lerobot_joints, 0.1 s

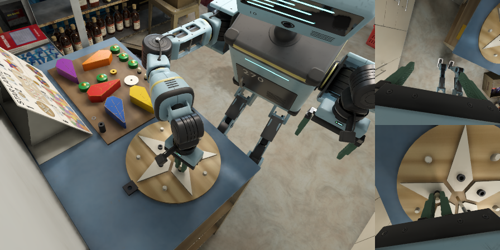R joints 126 14 -94 75 -86 88 -118, 581 -50 39, 0 0 -100, -1 -100 0, 14. L joints 157 57 -90 122 -58 104 -111, 376 251 238, 0 0 -100, 0 -100 0, 110. Torso joints 325. Base. Camera 934 151 784, -53 -30 -79, -59 80 9
{"right_j1.pos": 125.9, "right_j2.pos": 14.1, "right_j3.pos": -93.7, "right_j4.pos": 75.5, "right_j5.pos": -86.2, "right_j6.pos": 88.3, "right_j7.pos": -118.3, "right_grip.pos": 12, "left_j1.pos": 157.3, "left_j2.pos": 57.3, "left_j3.pos": -89.8, "left_j4.pos": 121.8, "left_j5.pos": -57.8, "left_j6.pos": 104.3, "left_j7.pos": -111.3, "left_grip.pos": 100, "t1.pos": 325.1, "forward.pos": 0.0, "left.pos": 0.0, "turn_left.pos": 0.0}

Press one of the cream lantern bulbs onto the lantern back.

{"right_j1.pos": 125.3, "right_j2.pos": 14.0, "right_j3.pos": -94.0, "right_j4.pos": 75.2, "right_j5.pos": -86.6, "right_j6.pos": 87.7, "right_j7.pos": -118.5, "right_grip.pos": 0, "left_j1.pos": 157.2, "left_j2.pos": 57.2, "left_j3.pos": -89.9, "left_j4.pos": 121.6, "left_j5.pos": -57.9, "left_j6.pos": 104.3, "left_j7.pos": -111.4, "left_grip.pos": 100, "t1.pos": 325.0, "forward.pos": -0.1, "left.pos": -0.2, "turn_left.pos": 0.0}
